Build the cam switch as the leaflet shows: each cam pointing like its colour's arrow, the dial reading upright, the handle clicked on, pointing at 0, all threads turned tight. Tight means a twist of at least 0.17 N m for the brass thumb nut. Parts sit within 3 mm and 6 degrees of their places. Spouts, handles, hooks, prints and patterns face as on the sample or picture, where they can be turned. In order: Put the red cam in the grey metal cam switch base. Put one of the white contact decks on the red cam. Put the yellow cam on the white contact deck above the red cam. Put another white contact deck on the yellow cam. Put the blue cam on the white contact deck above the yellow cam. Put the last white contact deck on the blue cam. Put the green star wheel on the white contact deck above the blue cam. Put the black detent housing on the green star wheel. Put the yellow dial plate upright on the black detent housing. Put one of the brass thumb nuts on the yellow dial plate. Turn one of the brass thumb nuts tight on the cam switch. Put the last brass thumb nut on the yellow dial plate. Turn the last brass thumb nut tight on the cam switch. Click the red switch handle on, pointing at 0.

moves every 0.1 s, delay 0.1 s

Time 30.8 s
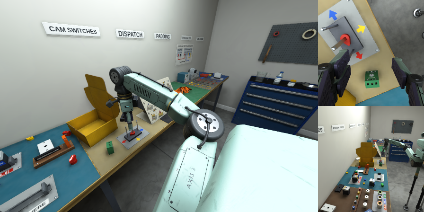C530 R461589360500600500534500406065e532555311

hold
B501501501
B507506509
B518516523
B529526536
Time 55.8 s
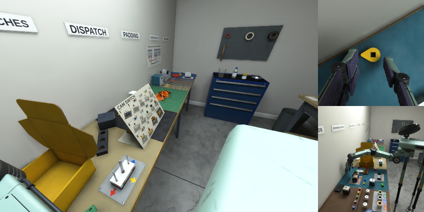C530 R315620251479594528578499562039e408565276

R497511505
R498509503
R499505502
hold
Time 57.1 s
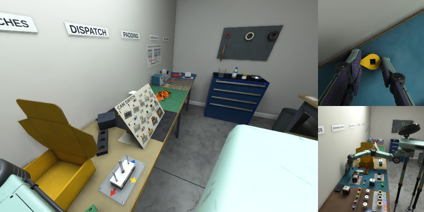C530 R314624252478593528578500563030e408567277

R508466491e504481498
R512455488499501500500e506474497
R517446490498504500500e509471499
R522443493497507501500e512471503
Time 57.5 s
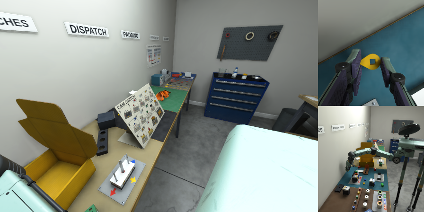C530 R317610249477593527578501563030e410560276

R527442497496509502500e517470508
R530442501495511503500e520470511
R532445504494511502500e521473512
R536447506494509501500e524475514
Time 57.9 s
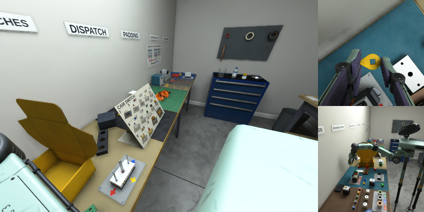C530 R328586248477594525585507552030e417547279

R543456510495501499500e530479522
R550466515496492497500e535485531
R555477520497484496500e540493538
R558486522498478495500e543502541
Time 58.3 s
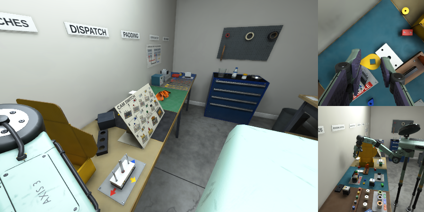C530 R349565253478596517584510553030e434537294

R561494524498473494500e544512542
R561500525499469494500e544520541
R560506526499467495500e544527539
R560509527499465496500e553523535
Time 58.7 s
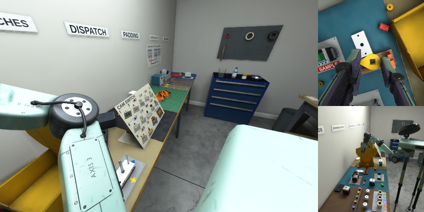C530 R374563263479597507557507582030e453545312

R560512528500463497500e563517529
R559513527500463498500e567515522
R558513526499463499500e572513515
R558514527499463500500e577511507
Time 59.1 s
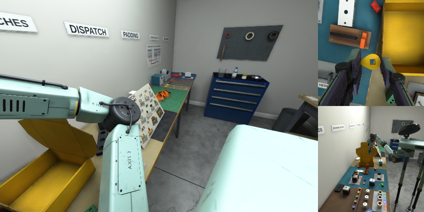C530 R397567273480598497513505599030e474550321

R558514527499463501500e579512500
R558513526499463502500e576514493
R559514528499463504500e575516486
R557514529499465505500e570516480
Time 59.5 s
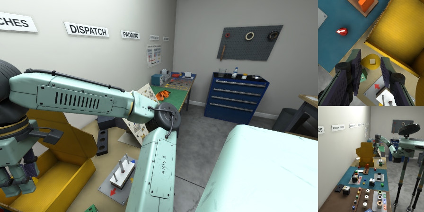C530 R422573285482597486460506591030e507556321

R556515530499467505500e565514474
R556516532498468505500e560513470
R552517534498472505500e550507468
R547519538498477505500e542500467
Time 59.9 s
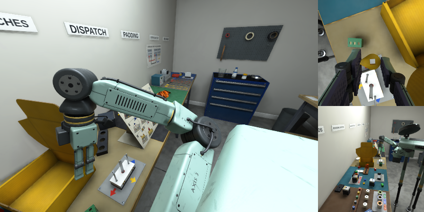C530 R445579298483595475421502561030e536563312

R534522539498487503500e528494474
R521525537498496500500e513497487
R510524525499500499500e506496493
R504519511e505493493
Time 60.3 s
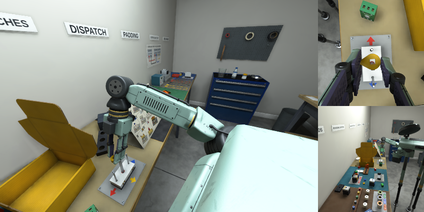C530 R461588314485593468409499542030e548563301

R501511503e503492494
Re502497497
hold
hold
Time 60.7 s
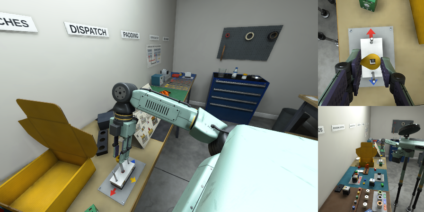C530 R462594317485594468410500543030e550561299

R500504500
R500509501
R500511501
R500513500
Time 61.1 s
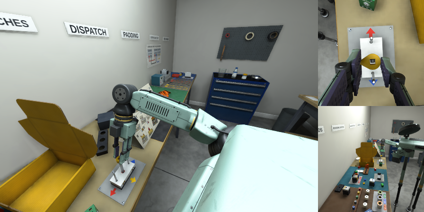C530 R462596317485594468410500543030e550563300

R500521500e504509499
R500530500e505513499
R500534500e504516500
R500532500e504516500
